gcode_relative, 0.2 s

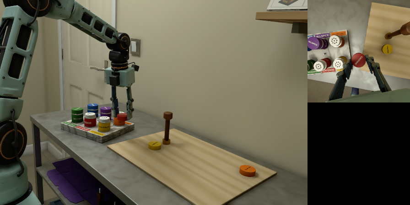R 504 162 125, 13 6 -99, 43 -90 1, 48. Base. Camera -78 -723 450, 62 74 -25, 77 -63 5

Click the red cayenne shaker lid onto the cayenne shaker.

G91 G1 X-17.2 Y41.9 Z7.8 A-0.4 B-0.1 C5.8 S33.7
